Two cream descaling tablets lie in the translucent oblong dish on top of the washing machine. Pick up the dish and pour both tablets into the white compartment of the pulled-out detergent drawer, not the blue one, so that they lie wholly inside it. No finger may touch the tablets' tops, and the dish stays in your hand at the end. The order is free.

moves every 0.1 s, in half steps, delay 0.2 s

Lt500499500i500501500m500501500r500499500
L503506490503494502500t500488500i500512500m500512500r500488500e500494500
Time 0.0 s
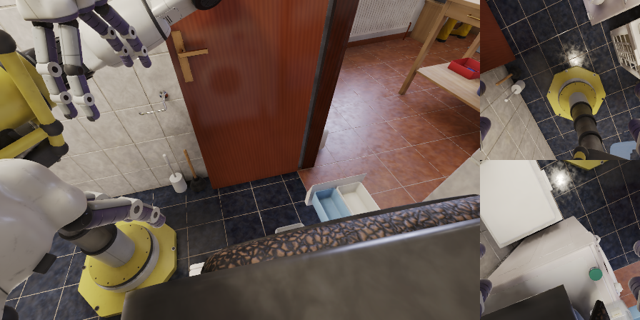C549 R441586267500600500521500598202t529383735i529616735m471616735r471384735e346524201 L413563375500600500479500402202t529617735i529383734m471383734r471617734e466533466

L507514473505488506500t500488500i500512500m500512500r500488500e496482495
L515522459509480511500t500490500i500511500m500511500r500489500e493472493
L521528454511474513500t500494500i500511500m500511500r500489500e490466493
L530530452511470513500t500495500i500511500m500511500r500489500e489464492
L540530452509468511500t500495500i500511500m500511500r500489500e496480485
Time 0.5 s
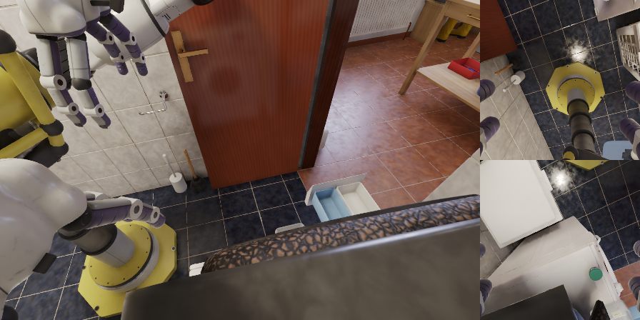C549 R441586267500600500521500598202t529383735i529616735m471616735r471384735e346524201 L416568368492599507492507401177t529602735i529400735m471400735r471600735e465528463

L550528455509468509500t500493500i500511500m500511500r500489500e507502480
L558530458509466509500t500492500i500511500m500511500r500489500e510512475
L563528461510466507500t500492500i500511500m500511500r500489500e504498481
L567526465511466505500t500491500i500511500m500511500r500489500e497482488
L572524468512464501500t500491500i500512500m500512500r500488500e499488484
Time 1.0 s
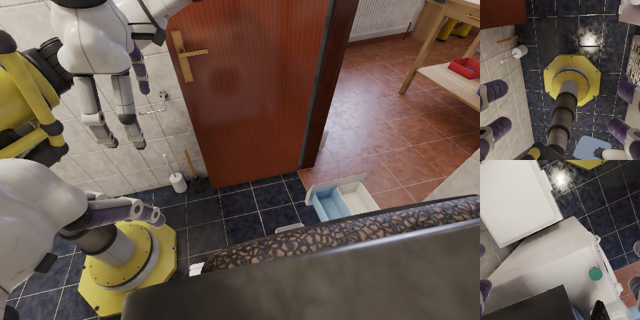C549 R441586267500600500521500598202t529383735i529616735m471616735r471384735e346524201 L429575357477596516521521405147t529590735i529418735m471418735r471582735e466526456

L580526471511464498500t500491500i500512500m500512500r500488500e505502479
L587528472510464497500t500491500i500505500m500505500r500495500e498488482
L589524473510464497500t500490500i500505500m500505500r500495500e493474483
L592522472509464494500t500490500e498486479
L596524473507464490500t500491500i500503500m500503500r500497500e504498478
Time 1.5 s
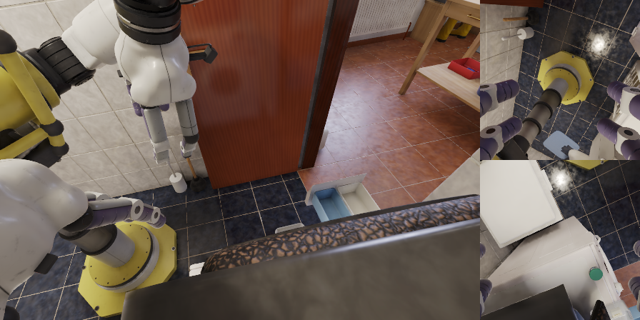C549 R441586267500600500521500598202t529383735i529616735m471616735r471384735e346524201 L450582348467592518551534421118t529575735i529431735m471431735r471569735e466523449

L599528473505464489500t500494499i500513499m500513499r500487499e504502478
L597526471504462488500t500497500i500501500m500501500r500499500e504502478
L595526470503462485500t500499500e503504482
L594526469500464483500e503504485
L588526467497464483500e501500488
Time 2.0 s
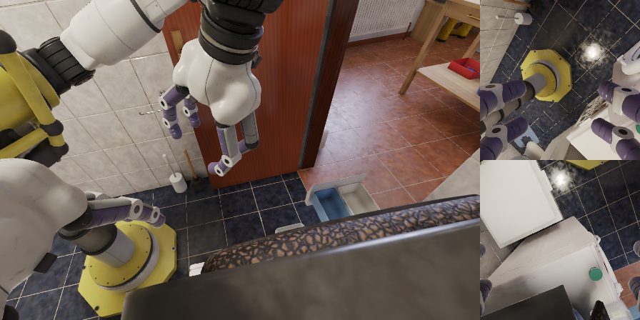C549 R441586267500600500521500598202t529383735i529616735m471616735r471384735e346524201 L476589340466593513576536446103t529565735i529437735m471437735r471563735e468524440

L585526465493464483500
L580528461490464480500
L574530459487464481500
L563528457484466481500
L556528457482466480500
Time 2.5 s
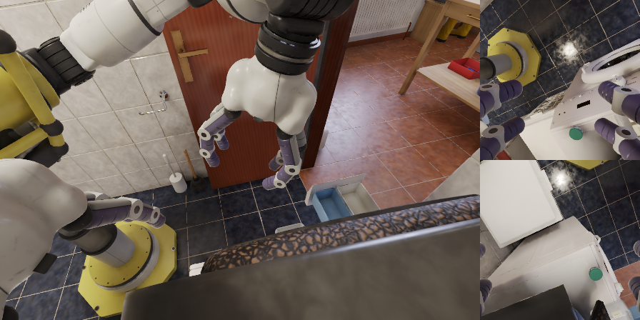C549 R441586267500600500521500598202t529383735i529616735m471616735r471384735e346524201 L498596330475597499593524473105t529565735i529435735m471435735r471565735e469526437

L550528455480468480500e505522534
L542528452476470482500e505524538
L536530450473470483500
L529530449472472485500
L522526449472474485500
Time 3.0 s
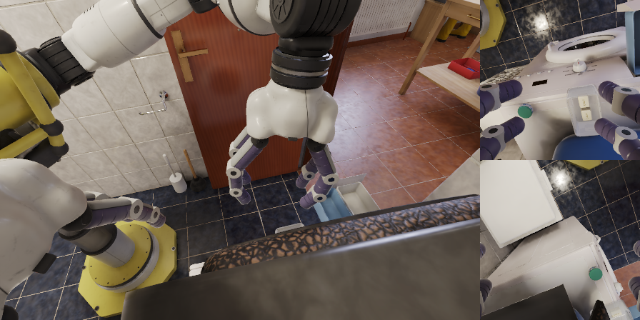C549 R441586267500600500521500598202t529383735i529616735m471616735r471384735e346525201 L512605316492597478600509500105t529565735i529435735m471435735r471565735e470531441

L517526453472476487500
L510522458474480488500
L506518465477486491500
L502510480484492495500
L501504491
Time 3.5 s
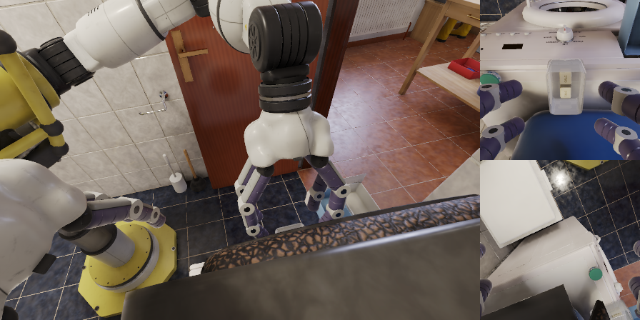C549 R441586267500600500521500598202t529383735i529616735m471616735r471384735e346525201 L517611303508591459598500519105t529565735i529435735m471435735r471565735e471535448

L500500497496500499500
hold
hold
L504508505
L508522513498500499500
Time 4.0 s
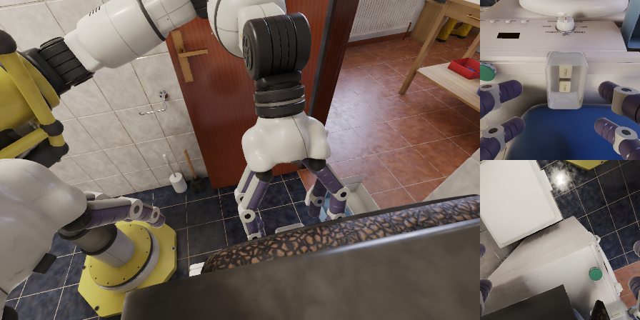C549 R441586267500600500521500598202t529383735i529616735m471616735r471384735e346525201 L517611301509589456598500520105t529565735i529435735m471435735r471565735e471536450

L509538511
L509548501t500499500i500501500m500501500r500499500
L507556487499498502500t500498500i500503500m500503500r500497500
L508558479t500494499i500508499m500508499r500492499e508516479
L506554477t500495500i500505500m500505500r500495500
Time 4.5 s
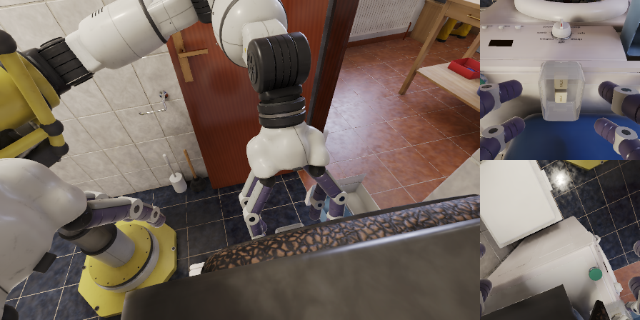C549 R441586267500600500521500598202t529383735i529616735m471616735r471384735e346525201 L519621302509589455598500521103t529564735i529436735m471436735r471564735e472541451

L505544479500500497500t500495500i500505500m500505500r500495500
L505530484t500495500i500505500m500505500r500495500
L503520490t500495500
L501510496i500505500m500505500r500495500
L501504498t500499500i500501500m500501500r500499500
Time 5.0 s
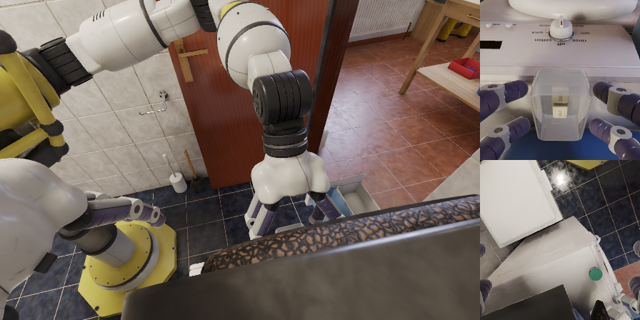C549 R441586267500600500521500598202t529383735i529616735m471616735r471384735e346525201 L520632297510589455598500521086t529556734i529445734m471445734r471555734e474545445

hold
L500500500t500499500i500501500m500501500r500499500
Lt500495500i500505500m500505500r500495500
hold
Lt500495500i500505500m500505500r500495500
Lt500495500i500505500m500505500r500495500
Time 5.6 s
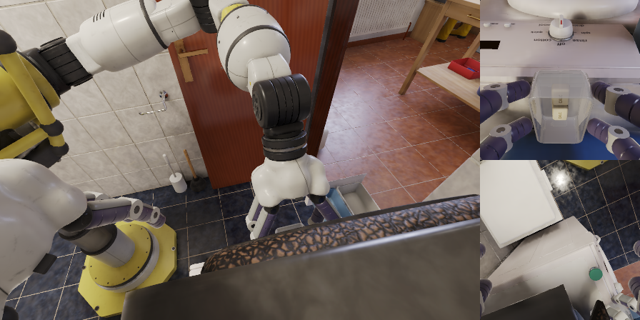C549 R441586267500600500521500598202t529383735i529616735m471616735r471384735e346525201 L520633297510589455598500521077t529551734i529449734m471449734r471551734e474545445

Lt500500501i500501500m500501500r500499500
Lt500496499i500506499m500506499r500494499
Lt500492497i500513497m500513497r500487497
Lt500488497i500517496m500517496r500483496
hold
Lt500490498
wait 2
L499488509
L498474520
L502460531498494503500
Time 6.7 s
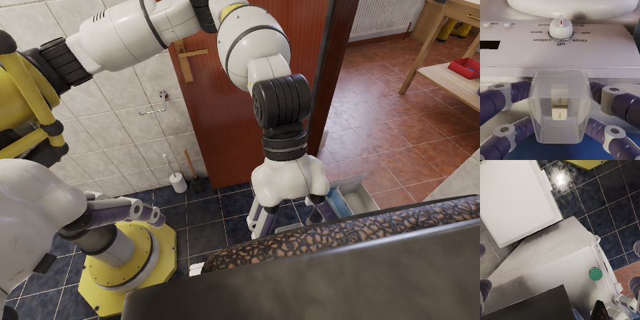C549 R441586267500600500521500598202t529383735i529616735m471616735r471384735e346525201 L520632297510589455598500521070t529548734i529452734m471452734r471548734e473545446

L506454536498488506500
L509464531499480512500
L509474521497472518500
L513482517498466520500
L514486515497466518500e495486506
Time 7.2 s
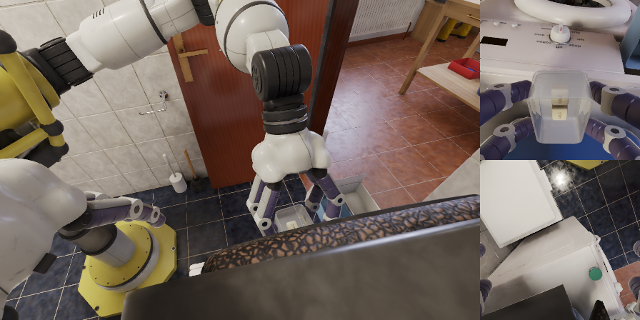C549 R441586267500600500521500598202t529383735i529616735m471616735r471384735e346525201 L522622305510589455593508536070t529548734i529452734m471452734r471548734e471541454

L514486515495468516500e495484506
L518484516495466516500
L522486518495468516500
L521490515495470516500
L523490516493468517500
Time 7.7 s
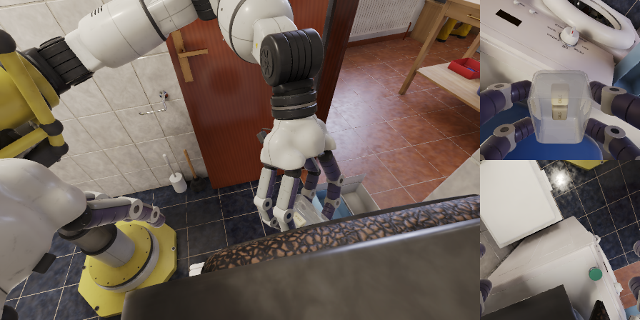C549 R441586267500600500521500598202t529383735i529616735m471616735r471384735e346524201 L526619310510588454574524562070t529548734i529452734m471452734r471548734e470539456

L524488518492468519500
L528490520490470517500
L530492519490470517500
L532494521489470519500
L535494520489470519500
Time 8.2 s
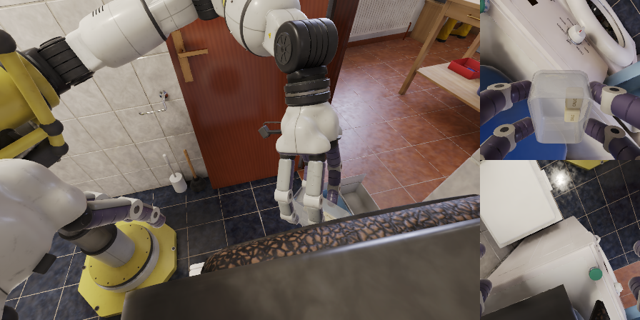C549 R441586267500600500521500598202t529383735i529616735m471616735r471384735e346524201 L533616314509586450547540578070t529548734i529452734m471452734r471548734e470540460

L535496520486470519500
L536496521486472519500
L540498524486472519500
L541500522488474521500
L539502521486474522500
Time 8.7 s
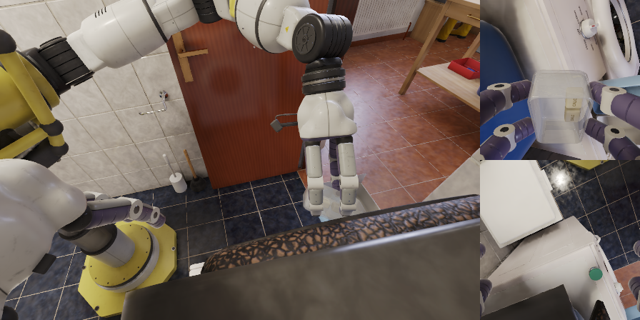C549 R441586267500600500521500598202t529383735i529616735m471616735r471384735e346524201 L543614320507582443514556581070t529548734i529452734m471452734r471548734e469544465

L542502523485472524500
L544502524485474524500
L544506522486474522500
L545508520488474523500
L545510520487476525500
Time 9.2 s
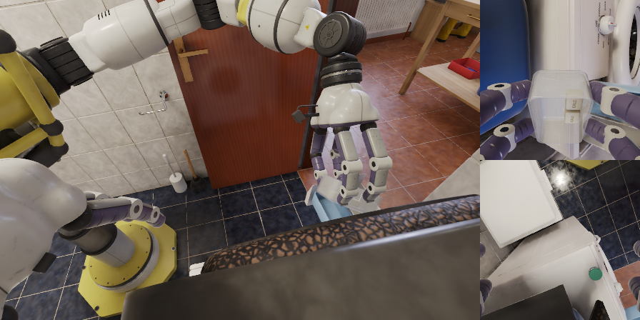C549 R441586267500600500521500598202t529383735i529616735m471616735r471384735e346524201 L554615325504575434480565573070t529548734i529452734m471452734r471548734e470550466

L545510520487476525500e505516494
L545514520488474526500
L544512517490476525500
L544514517491476526500
L544520517493476527500
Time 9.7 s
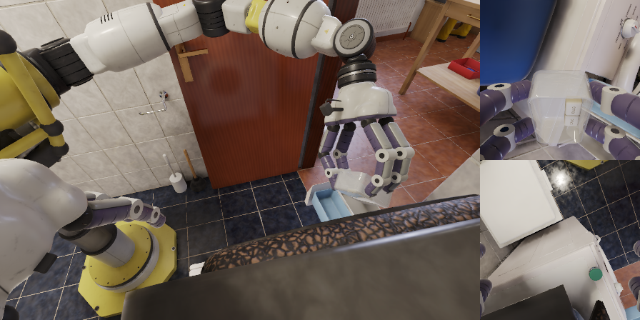C549 R441586267500600500521500598202t529383735i529616735m471616735r471384735e346525201 L566618330501568427448563558070t529548734i529452734m471452734r471548734e472556463

L542522513493476527500
L539524511495476528500
L539524511495474528500
L536526509497476525500
L531526508499480522500
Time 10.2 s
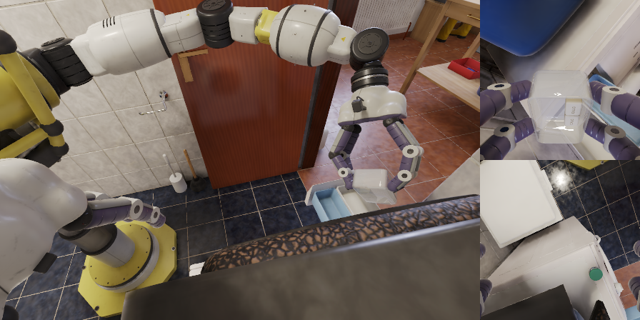C549 R441586267500600500521500598202t529383735i529616735m471616735r471384735e346524201 L577623333499564423421547540070t529548734i529452734m471452734r471548734e475562454

L525522503499482519500
L520518500499484514500
L510510500501492508500
L503502500
hold
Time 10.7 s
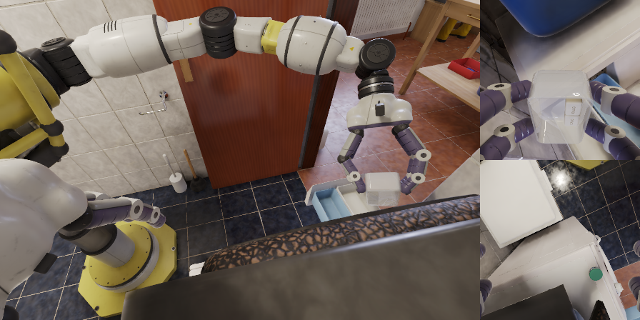C549 R441586267500600500521500598202t529383735i529616735m471616735r471384735e346525201 L583629334499563422410532528070t529548734i529452734m471452734r471548734e476566446

L500498500501498498500
hold
hold
L500506500494494505500
L502510501488490513500
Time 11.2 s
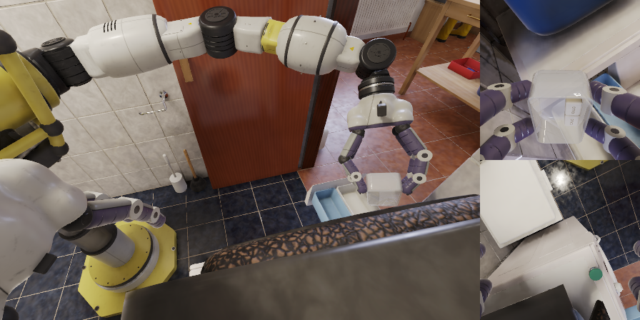C549 R441586267500600500521500598202t529383735i529616735m471616735r471384735e346525201 L583628334500563423410533527070t529548734i529452734m471452734r471548734e476565447

L502516504483486520500
Re500498500 L503516500482486522500e499524509
L500522497479486522500e501522506
L500522497479486522500e501520506
L501524506478486524500e500522507
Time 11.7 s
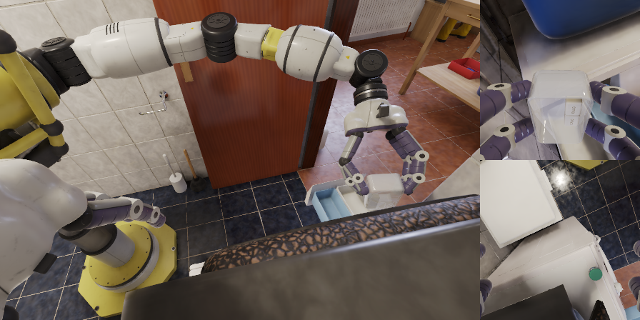C549 R441586267500600500521500598202t529383735i529616735m471616735r471384735e346524201 L584631334499551414403519512070t529548734i529452734m471452734r471548734e476571449

L501516508478488524500e498526506
L501512513480492518500e498532506
L500508510482494512500
L500504510483498507500
L497504510486500502500
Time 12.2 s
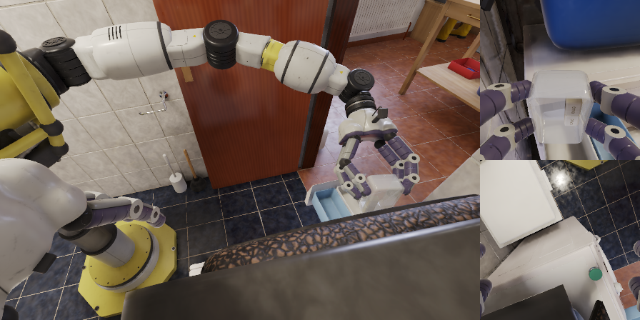C549 R441586267500600500521500598202t529383735i529616735m471616735r471384735e346524201 L584635335500535406400501500070t529548734i529452734m471452734r471548734e475578451

L501502508488500499500
L500502507490500500500
L500502507490500500500
L500504507490500500500
L500502507490500500500
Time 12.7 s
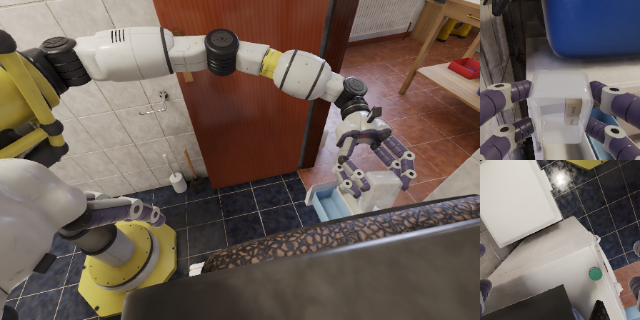C549 R441586267500600500521500598202t529383735i529616735m471616735r471384735e346524201 L584635337500525403400500500070t529548734i529452734m471452734r471548734e475584452

L500502507487500501500
L500504510486500499500
L500506510486500499500
L498504506490500500500
hold
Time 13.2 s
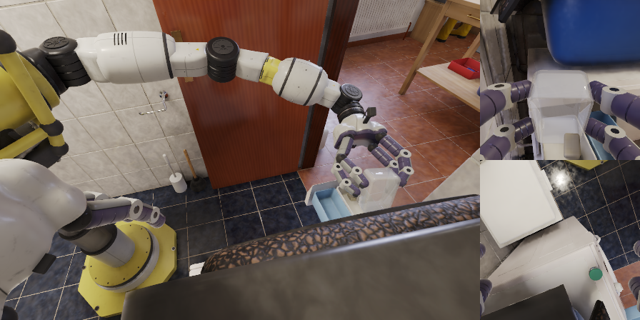C549 R441586267500600500521500598202t529383735i529616735m471616735r471384735e346524201 L584635340500514401400501500070t529548734i529452734m471452734r471548734e474591451

hold
L501500498
hold
hold
L502484501507502497500
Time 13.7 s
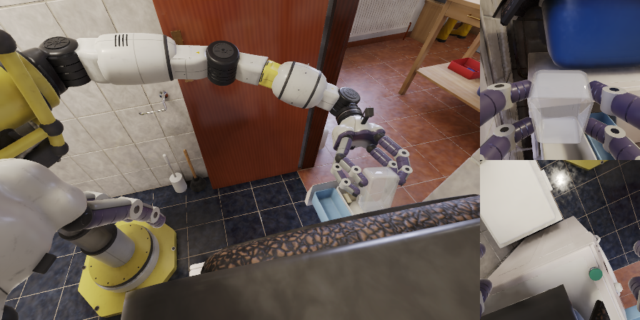C549 R441586267500600500521500598202t529383735i529616735m471616735r471384735e346524201 L584635340500512401400500500070t529548734i529452734m471452734r471548734e474592450

L503468500516504492500
L504454495523506489500
L500454493528508488500
L500456490531508488500
L499456487532508486500
